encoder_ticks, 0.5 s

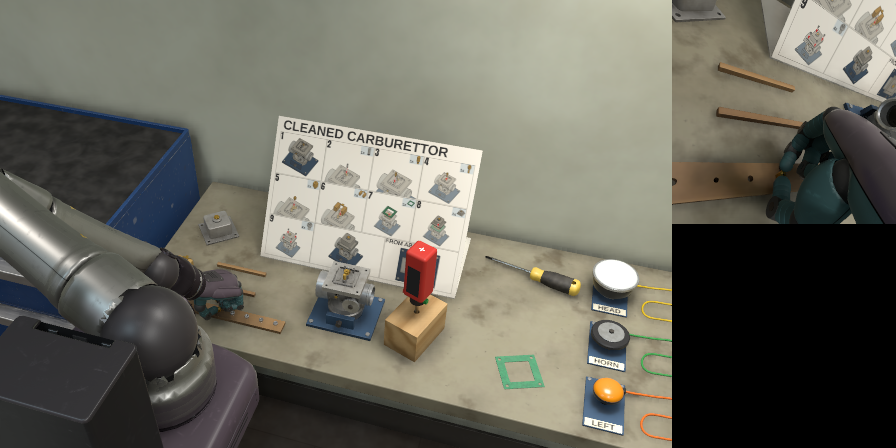R joints -71 78 -40 115 1 -9 90, 445 123 6, 3 -2 -100, 86 -50 4, 0, tips 18 33 106, 19 54 108, 7 43 74, -10 40 66, -21 39 60. Torso joints 808. Base. Camera -445 -399 1097, 72 23 -65, 30 -95 0
1235,2933,1592,3360,2062,1950,3072,0,18,33,106,19,54,108,7,43,74,-10,40,66,-21,39,60,808,0,0,2048

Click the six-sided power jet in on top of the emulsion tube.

1263,2863,1572,3405,2024,1941,3037,0,18,37,104,20,49,105,7,43,69,-10,40,60,-20,40,55,808,0,0,2048
